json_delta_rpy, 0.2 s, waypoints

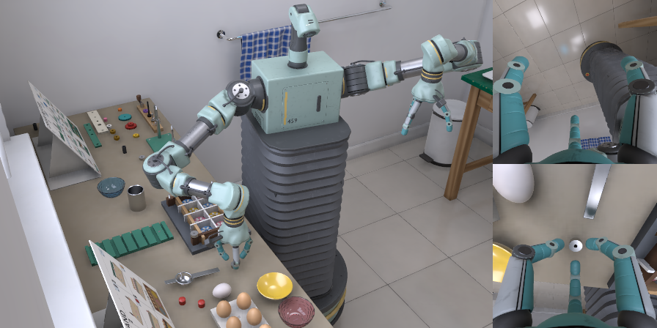R 440 -351 36, 0 0 -100, -98 18 0, 39, tips 0 -27 146, 24 14 147, -24 15 146. L 357 289 355, 0 0 -100, 34 -94 0, 142, tips 0 82 147, 71 -41 147, -71 -41 147. Base. Camera 1590 -662 1200, -79 24 -56, 30 95 -1

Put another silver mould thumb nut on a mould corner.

{"right": {"position": {"x": -0.8, "y": -1.0, "z": -14.3}, "rotation": {"roll": 0.0, "pitch": 0.1, "yaw": 0.5}, "grip": 0.22, "thumb": {"thumb_x": 0.0, "thumb_y": 4.0, "thumb_z": 0.0}, "index": {"index_x": -5.0, "index_y": -2.0, "index_z": 0.0}, "middle": {"middle_x": 3.0, "middle_y": -3.0, "middle_z": 0.0}}, "left": {"position": {"x": -0.1, "y": -0.1, "z": 0.1}}}
